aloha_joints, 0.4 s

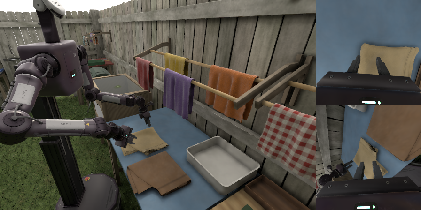R joints 16 67 -49 108 -27 -6 132, 464 -189 203, 44 55 -71, -33 -64 -69, 23. L joints 8 -5 -4 76 12 -69 20, 539 168 83, 25 -3 -97, 44 -89 14, 46. Torso joints 935. Base. Camera 583 -969 811, 3 90 -44, 100 -4 -1
[0.134, -0.095, -0.073, 1.332, 0.206, -1.212, 0.345, 0.42, 0.282, 1.167, -0.863, 1.889, -0.470, -0.100, 2.307, 0.21, 0.935, 0.000, 0.000, 0.000]

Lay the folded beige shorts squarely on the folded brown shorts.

[0.138, -0.094, -0.072, 1.327, 0.205, -1.212, 0.344, 0.44, 0.335, 1.042, -0.941, 1.925, -0.544, -0.330, 2.149, 0.30, 0.935, 0.000, 0.000, 0.000]
